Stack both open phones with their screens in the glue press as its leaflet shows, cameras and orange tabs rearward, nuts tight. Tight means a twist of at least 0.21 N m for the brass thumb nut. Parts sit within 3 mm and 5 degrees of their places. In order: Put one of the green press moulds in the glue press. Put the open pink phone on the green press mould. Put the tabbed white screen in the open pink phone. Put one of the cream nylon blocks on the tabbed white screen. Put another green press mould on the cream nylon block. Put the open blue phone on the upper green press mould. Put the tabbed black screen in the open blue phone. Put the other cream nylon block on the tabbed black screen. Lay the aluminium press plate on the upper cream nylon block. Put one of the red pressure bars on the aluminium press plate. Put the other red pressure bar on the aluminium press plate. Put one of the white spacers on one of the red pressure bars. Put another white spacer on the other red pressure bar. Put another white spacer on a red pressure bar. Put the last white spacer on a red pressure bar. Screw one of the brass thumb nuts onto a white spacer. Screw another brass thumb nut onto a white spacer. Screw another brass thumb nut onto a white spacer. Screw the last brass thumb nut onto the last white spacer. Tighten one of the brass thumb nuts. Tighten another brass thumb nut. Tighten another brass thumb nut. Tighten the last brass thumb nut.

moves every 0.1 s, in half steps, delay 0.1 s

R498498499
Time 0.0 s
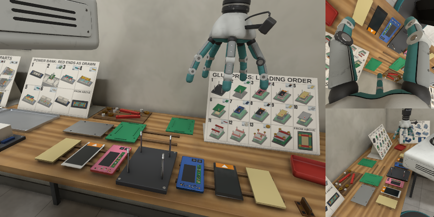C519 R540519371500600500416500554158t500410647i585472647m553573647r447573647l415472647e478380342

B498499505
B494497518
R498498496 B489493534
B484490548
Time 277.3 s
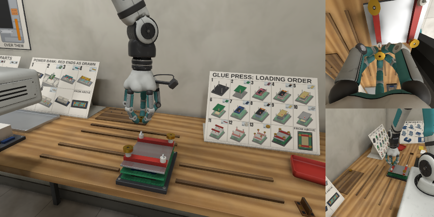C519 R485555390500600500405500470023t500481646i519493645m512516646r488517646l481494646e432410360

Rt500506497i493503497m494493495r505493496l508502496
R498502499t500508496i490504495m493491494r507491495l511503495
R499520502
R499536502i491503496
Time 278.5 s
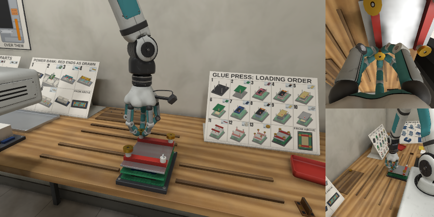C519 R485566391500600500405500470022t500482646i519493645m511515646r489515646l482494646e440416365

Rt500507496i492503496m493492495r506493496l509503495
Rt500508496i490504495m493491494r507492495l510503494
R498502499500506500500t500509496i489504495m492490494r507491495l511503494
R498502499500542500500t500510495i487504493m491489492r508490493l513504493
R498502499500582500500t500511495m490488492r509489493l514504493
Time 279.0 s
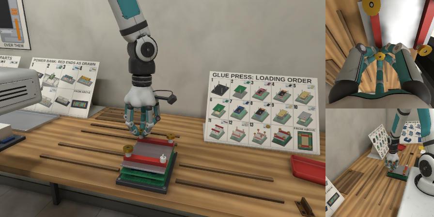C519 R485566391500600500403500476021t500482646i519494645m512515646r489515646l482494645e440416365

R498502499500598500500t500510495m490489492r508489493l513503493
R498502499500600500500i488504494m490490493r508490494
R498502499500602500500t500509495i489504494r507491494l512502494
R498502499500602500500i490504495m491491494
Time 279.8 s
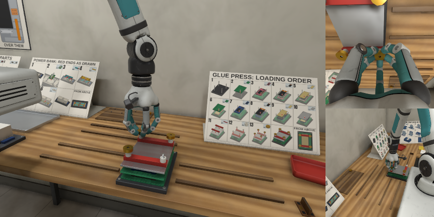C519 R485566390500600501470499595021t500482646i518494645m511515646r489515646l482494645e440416365

R498502499499600502500t500508496i491503496m492492494r506492495l510502495
R498502499500600500500
R498502499500602500500t500507497i492503497m492493495r506493496
R498502499500602500500m493493495l509501496
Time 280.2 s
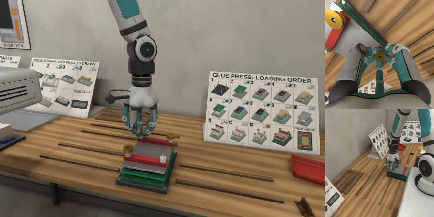C519 R485566390500600500545500589021t500482646i519494645m511515646r489515646l482494645e440416365

R499502497499602502500i493503496r505494496l508501496
R499502497499602502500t500506497i494502497m494494496r505494497l507501497
R498502499500602500500t500505497m494495496r504495497l506501497
R498502499500600500500i495502498m494495497r503496498l505501498
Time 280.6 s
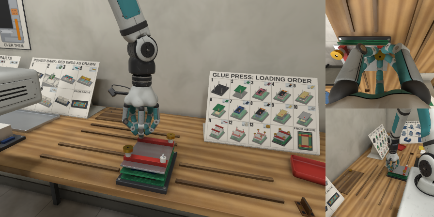C519 R485566390500600500595500532022t500482646i519494645m512515646r489516646l482494645e440416365

R498502499500600500500t500505498
R498502499500602500500t500507497i492503496m493493495r505493496l509501496
R499502497500602500500t500508496i490504495m491491494r507491495l511502495
R499502497500602500500i491503495m492492494r506492495l510502495
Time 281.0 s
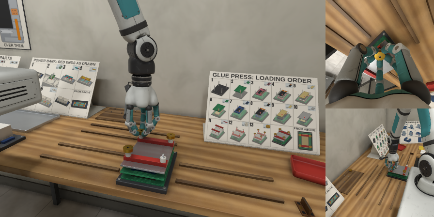C519 R485566391500600500590500457022t500482646i519494645m511516646r489516646l481494646e440416365

R498502499500602500500t500507496i492503496m493493495r506493496l509502496
R497502498500602500500t500506497i493503497m493494496r505494496l508502496
R497500498500602500500t500507497m493493496r506493496l509502496
R497502498500602500500t500508496i491503495m492492494r506492495l510502495
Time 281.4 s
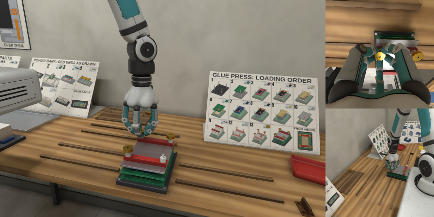C519 R485566391500600500534500406022t500482646i519494645m511516646r489515646l482494645e440416365

R498502499500602500500
R499502497500600500500t500504498i495502498m495495497r503496498l505501498
R497502498500600500500t500501500i499500500m499500500r501500500l501500500
R497500498500592500500t500499500i501500500m501501500r500501500l499500500
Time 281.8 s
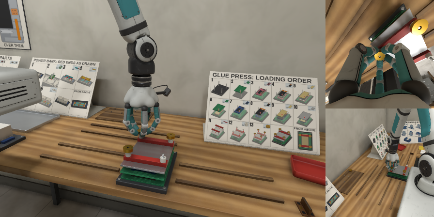C519 R485566391500600500460500409022t500481646i519494645m511515646r489515646l481494646e440416365

R498502499501556503500i501500500
Rt500499500i501500500m500501500r499501500l499499500
R499500497500502500500t500499500i501500500m500501500l499499500
Rt500497500i503499500m501503500r498503500l497499500
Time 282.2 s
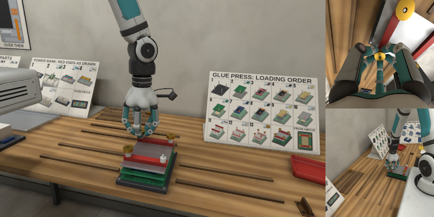C519 R485567391499600500431500427025t500480646i521493646m513517646r489517646l480493646e440416365

Rt500497499r498502500
R498498499i501500500m501502500
Rt500498500r499501500
Ri501500501r499501501
R498498499500490500500m501501501l499500501
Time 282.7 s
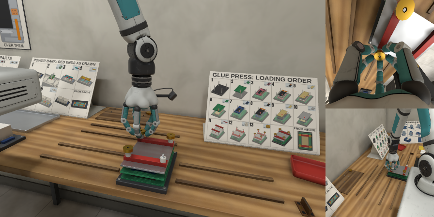C519 R484567390500600500431500427031t500476646i523493646m514519646r487519646l477493646e440416365

R498498499500452500500
R498498499501414498500
R501498498501400498500r499500500
R501498498500398500500
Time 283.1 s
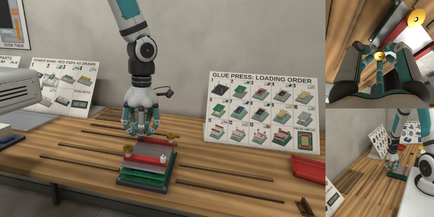C519 R484566390500600500461500408033t500476646i524493647m515520647r486520647l476492647e440416365

R500498500500400500500
R498498499500400500500
R498498499500400500500
R498498499500400500500
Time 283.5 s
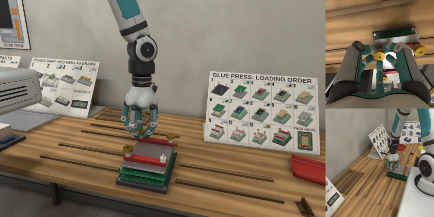C519 R485566390500600500537500407034t500476646i524493647m515520647r485520647l476492647e440416365

R501498498500400500500
R501498498500400500500
R498498499500400500500
R498498499500400500500
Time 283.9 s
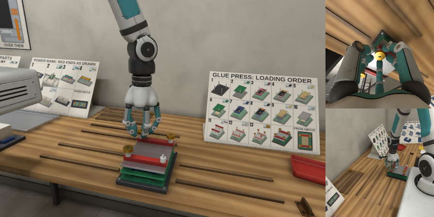C519 R485566390500600500591500459034t500476646i524493647m515520647r485520647l476492647e440416365

R498498499502400501500
R498498499502400501500
R501500498501400498500
R501500498501400498500
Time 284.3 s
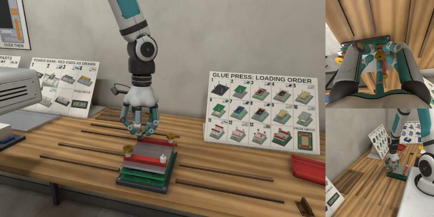C519 R484566390499600500594500534034t500476646i524493647m515520647r485520647l476492647e440416365

R498498499500400500500
R498498499500400500500
R498498499500400500500
R498500499500400500500
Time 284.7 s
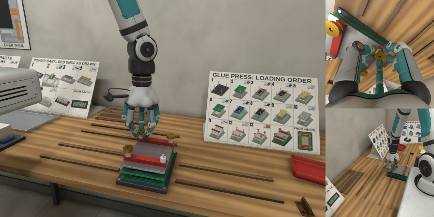C519 R485566390500600500543500590034t500476646i524493647m515520647r485520647l476492647e440416365

R498500499500400500500
R500498500501400498500
R500498500501400498500
R499498497500400500500
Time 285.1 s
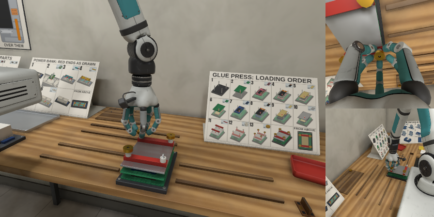C519 R485566391500600500468499595034t500476646i524493647m515520647r485520647l476492647e440416365

R498498499500400500500
R498500499500400500500
R498500499501400498500m499499500r501499500l501500500
R498498499501400498500t500503501i496501500m497497500r503496500l504501500
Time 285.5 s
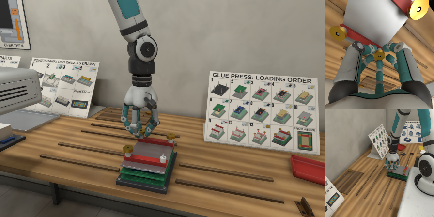C519 R485566390499600500411499545034t500476646i524493647m515520647r485520647l476492647e440416365

R499498497500400500500t500504501i495501500m497496500r504495500l505502500
R499498497500416500500t500505500m497495500l505502500
R500498500500456500500t500502499i499500499m499498499r502498499l502501499
Rt500507496i491503495m494492495r507492494l510503495
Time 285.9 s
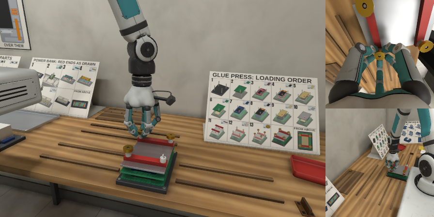C519 R485566390500600500403500475025t500479647i520493647m512517647r488516647l480494647e440416365

Rt500512493i483506490m489486490r512485489l517505490
hold
R499498497501516498500t500511495r511487491l514504492
R499498497501556498500m491487492
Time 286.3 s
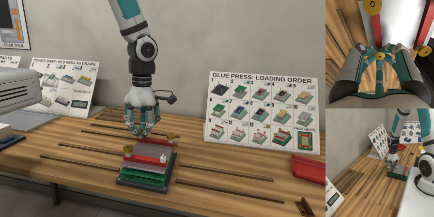C519 R485566391499600500405499470021t500481645i519494646m511515646r488514646l483495646e440416365

R498496499500588500500t500510495
R498498499500598500500t500512494i483507490m489486490r513485489l517504490
R499498497500600500500t500514492i480508488m487484487r514483487l520505488
R499496497500600500500t500515491i479508487m486482486r515482486l521505487
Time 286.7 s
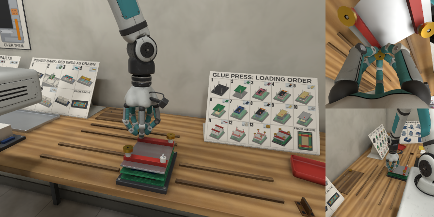C519 R485566391500600500404500526021t500481646i518493646m511514646r489514646l482495646e440416365

R498498499500600500500
R498498499500600500500i479509487
R498496499500600500500
R498496499500600500500
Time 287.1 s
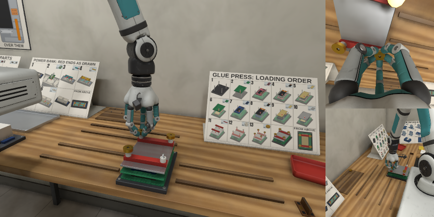C519 R485566391500600500449500586020t500482645i518493645m511514646r489514646l483495646e440416365

R498498499502600501500
R498498499502600501500
R498496499500600500500
R498498499500600500500i480510487l521503488
